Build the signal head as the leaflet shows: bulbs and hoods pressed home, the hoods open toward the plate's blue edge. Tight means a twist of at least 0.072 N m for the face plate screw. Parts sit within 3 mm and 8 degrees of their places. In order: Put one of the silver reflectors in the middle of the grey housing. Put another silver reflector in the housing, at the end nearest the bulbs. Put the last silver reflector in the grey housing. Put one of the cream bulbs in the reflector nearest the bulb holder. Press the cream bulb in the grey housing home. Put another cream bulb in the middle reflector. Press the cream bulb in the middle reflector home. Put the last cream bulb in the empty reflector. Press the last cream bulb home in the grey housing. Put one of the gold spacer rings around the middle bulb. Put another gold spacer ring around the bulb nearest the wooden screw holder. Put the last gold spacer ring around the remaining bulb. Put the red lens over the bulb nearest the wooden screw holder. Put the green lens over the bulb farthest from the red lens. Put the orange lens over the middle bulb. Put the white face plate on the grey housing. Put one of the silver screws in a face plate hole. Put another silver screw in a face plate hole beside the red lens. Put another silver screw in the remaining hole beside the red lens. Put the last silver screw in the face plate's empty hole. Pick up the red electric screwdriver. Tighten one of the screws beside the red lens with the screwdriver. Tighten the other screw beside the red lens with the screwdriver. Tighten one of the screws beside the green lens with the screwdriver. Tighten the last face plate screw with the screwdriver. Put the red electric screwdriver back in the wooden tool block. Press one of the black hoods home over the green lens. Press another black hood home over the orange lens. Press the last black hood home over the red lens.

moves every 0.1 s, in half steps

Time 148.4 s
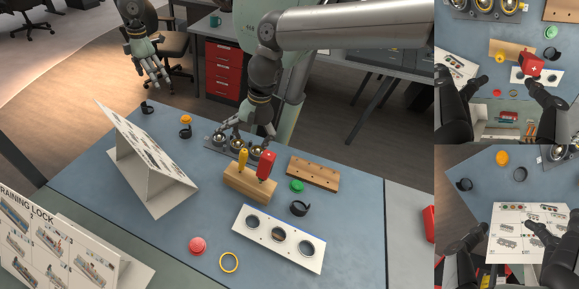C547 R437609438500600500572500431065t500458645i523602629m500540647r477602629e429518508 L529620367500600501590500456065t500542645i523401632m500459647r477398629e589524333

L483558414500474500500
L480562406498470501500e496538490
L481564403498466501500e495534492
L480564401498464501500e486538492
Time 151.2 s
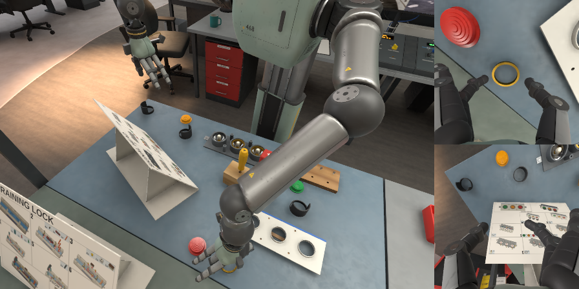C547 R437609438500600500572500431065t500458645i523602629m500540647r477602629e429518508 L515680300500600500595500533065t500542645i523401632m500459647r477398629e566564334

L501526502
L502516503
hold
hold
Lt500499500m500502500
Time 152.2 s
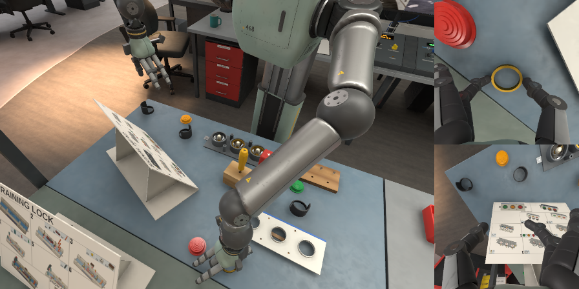C547 R437609438500600500572500431065t500458645i523602629m500540647r477602629e429518508 L515684300500600500595500533054t500537645i523401632m500465647r477398629e565567335

Lt500495500m500506500
Lt500492498m500512497r500501501
Lt500477493i500500499m500535487r500505504
Lt500464486i500503502m500552473r500506505
Lt500462484i500505504m500553470r500506505
Lt500468487i500505503m500543476r500506505
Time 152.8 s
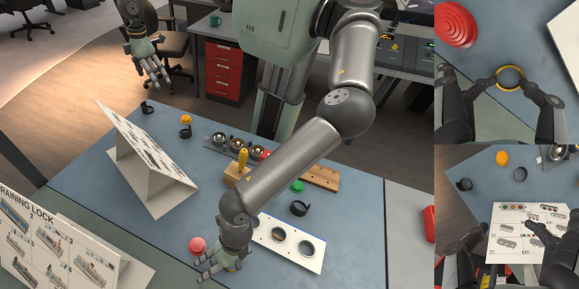C547 R437609438500600500572500431065t500458645i523602629m500540647r477602629e429518508 L515683300500600500595500533037t500530644i523406637m500476644r477403634e565566335

Li500503502m500544475r500506505
Lt500467486i500502501m500545474r500507505
Lm500546473
L503502501
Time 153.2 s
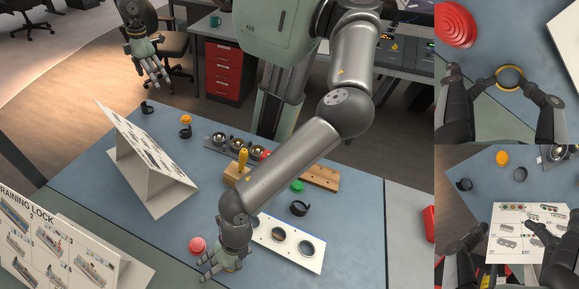C547 R437609438500600500572500431065t500458645i523602629m500540647r477602629e429518508 L515683300501600500595499533037t500530644i523414642m500475645r477410639e564566335

L504484502501500502500i500497498r500503502
L502460506501502502500m500546472r500504502
L492434521501508502500
L484416541501514502500
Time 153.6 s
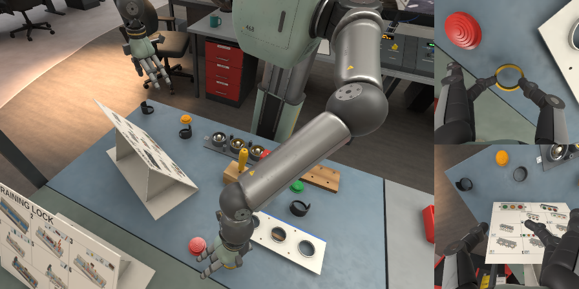C547 R437609437500600500572500431065t500458645i523602629m500540647r477602629e429518508 L514675302500600501595500530037t500530644i523415642m500475645r477415642e568561333

L475406558503520501500r500504502e508434495
L470402571503526501500
L468406577503528501500r500504502
L468410580504528500500
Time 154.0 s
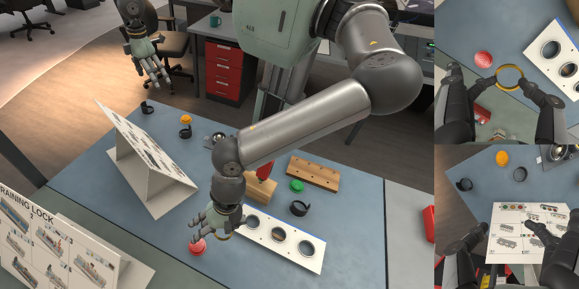C547 R437609438500600500572500431065t500458645i523602629m500540647r477602629e429518508 L508655316499600503599501512037t500530644i523414642m500475645r477418644e571546332

L471420585504530500500r500503501
L475432592504530500500e479456511
L481448600503530498500e479462511
L487462606502530499500r500502501e473476513
